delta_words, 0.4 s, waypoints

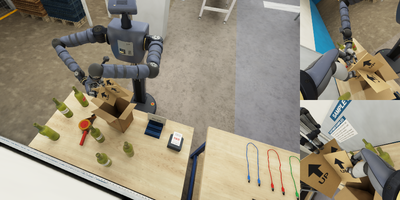R -343 834 609, 96 22 -15, -18 16 -97, 0, tips 15 40 123, 23 53 125, 5 52 125, -11 43 56, -22 42 51. L -306 713 584, 21 97 9, 88 -14 -45, 26, tips 15 -27 125, 23 -67 126, 6 -67 125, -10 -40 66, -21 -39 60. Base. Camera 1320, 1 84 55, 100 -1 0

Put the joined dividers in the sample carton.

R right 0 tipaway 0t503522491i497486494m501490495r500500500l500500500 L left 4 up 5 away 3 tipaway 1 cw 4 tipright 5 open 1t500500500i500500500m500500500r500500500l500500500 B500500500
